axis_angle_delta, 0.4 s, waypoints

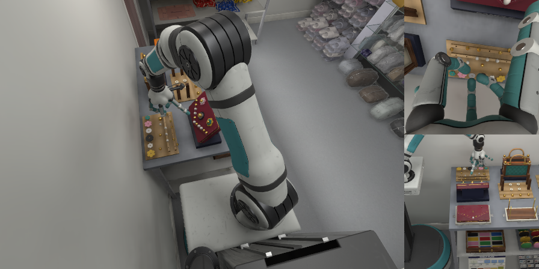R 562 239 141, 0 -1 -100, -71 70 -1, 19, tips 0 -17 133, 111 -36 131, 10 14 133, -10 14 133, -112 -36 130. Base. Head -12 60. Camera 8 175 824, 49 -10 -87, -21 -98 0

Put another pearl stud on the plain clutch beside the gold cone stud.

position: 0.5 4.8 -9.2; rotation: 0.09 0.05 0.99 5.3; gripper: 1.9; thumb: 0.0 0.0 0.0; index: 0.2 -0.1 -0.2; middle: 0.0 0.0 0.0; ring: 0.0 0.0 -0.1; little: -0.2 0.0 -0.1
base: 0.0 0.0 0.0
